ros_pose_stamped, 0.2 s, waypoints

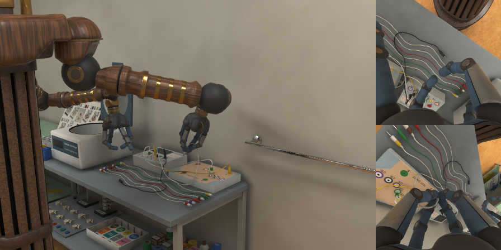R 659 -174 199, -16 35 -92, -8 93 37, 5, tips 0 -13 178, 11 1 178, 0 11 178, -14 0 178. L 501 131 168, -2 -17 -99, -97 25 -3, 11, tips 0 15 163, 146 0 157, 0 -16 163, -143 0 160. Base. Camera -650 -1413 755, 71 66 -24, 68 -73 -1
right_pose: {position: {x: 0.6590, y: -0.1741, z: 0.1992}, orientation: {x: 0.054, y: -0.979, z: -0.183, w: 0.071}}
right_gripper: {position: 0.0051}
right_thumb: {thumb_x: 0.0000, thumb_y: -0.0134, thumb_z: 0.1783}
right_index: {index_x: 0.0106, index_y: 0.0007, index_z: 0.1782}
right_middle: {middle_x: -0.0004, middle_y: 0.0112, middle_z: 0.1778}
right_ring: {ring_x: -0.0139, ring_y: 0.0005, ring_z: 0.1783}
left_pose: {position: {x: 0.5012, y: 0.1313, z: 0.1676}, orientation: {x: 0.611, y: -0.787, z: 0.062, w: 0.059}}
left_gripper: {position: 0.0113}
left_thumb: {thumb_x: 0.0000, thumb_y: 0.0153, thumb_z: 0.1625}
left_index: {index_x: 0.1463, index_y: 0.0000, index_z: 0.1572}
left_middle: {middle_x: 0.0002, middle_y: -0.0156, middle_z: 0.1633}
left_ring: {ring_x: -0.1433, ring_y: 0.0003, ring_z: 0.1600}
base: {forward: 0.0000, left: 0.0000, turn_left: 0.000}

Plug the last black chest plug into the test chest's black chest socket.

right_pose: {position: {x: 0.7038, y: -0.2061, z: 0.1894}, orientation: {x: 0.178, y: -0.977, z: -0.111, w: 0.043}}
right_gripper: {position: 0.0000}
right_thumb: {thumb_x: 0.0000, thumb_y: 0.0234, thumb_z: 0.1493}
right_index: {index_x: -0.0380, index_y: -0.0023, index_z: 0.1325}
right_middle: {middle_x: -0.0012, middle_y: -0.0355, middle_z: 0.1320}
right_ring: {ring_x: 0.0361, ring_y: -0.0024, ring_z: 0.1324}
left_pose: {position: {x: 0.4996, y: 0.1429, z: 0.1277}, orientation: {x: 0.592, y: -0.806, z: 0.009, w: 0.008}}
left_gripper: {position: 0.0114}
left_thumb: {thumb_x: 0.0000, thumb_y: 0.0154, thumb_z: 0.1625}
left_index: {index_x: 0.1462, index_y: 0.0000, index_z: 0.1573}
left_middle: {middle_x: 0.0002, middle_y: -0.0153, middle_z: 0.1634}
left_ring: {ring_x: -0.1469, ring_y: 0.0003, ring_z: 0.1564}
base: {forward: -0.0001, left: -0.0001, turn_left: 0.000}
